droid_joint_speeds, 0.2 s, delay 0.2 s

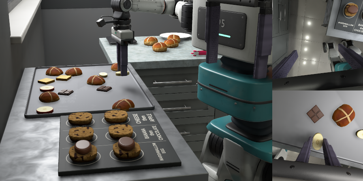R joints 92 119 -84 132 94 -96 23, 212 -474 64, 0 0 -100, -18 -98 0, 32. L joints 134 60 -96 110 123 -112 55, 345 283 272, 0 0 -100, 0 -100 0, 128. Torso joints 366. Base. Camera 891 872 465, -46 -84 -30, -88 48 0

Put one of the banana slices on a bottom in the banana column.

[-0.02, -0.23, 0.04, -0.01, 0.03, -0.02, 0.05, 0.75, -0.01, 0.00, 0.00, -0.01, -0.01, 0.00, -0.01, 0.00, 0.000, 0.000, 0.000, 0.00]
